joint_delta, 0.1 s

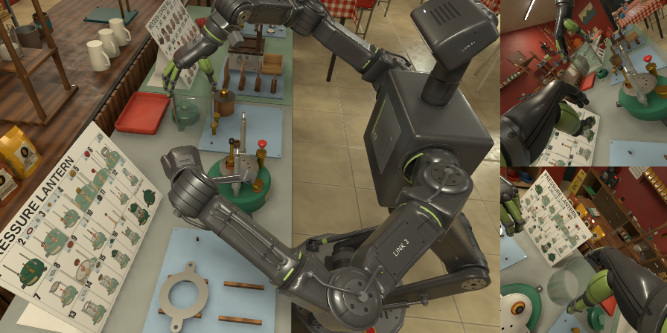R joints 115 17 -90 69 89 -74 33, 598 -28 330, 2 -1 -100, 94 35 1, 96, tips 14 -11 123, 21 106 124, 4 103 126, -12 100 122, -27 99 105. L joints 82 51 -61 80 119 -65 -42, 562 190 245, 14 -35 -93, -36 85 -38, 28, tips 15 -26 124, 23 -68 125, 7 -69 125, -10 -40 66, -21 -39 59. Torso joints 338. Base. Camera 411 702 808, 3 -71 -71, -99 -9 5

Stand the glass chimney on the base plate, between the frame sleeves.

R521524504596511489563490t499513503i499493502m501492501r501499500l500501500 L502500500500500499502501t500500500m500500500r500500500l500500500 T499 B500500500
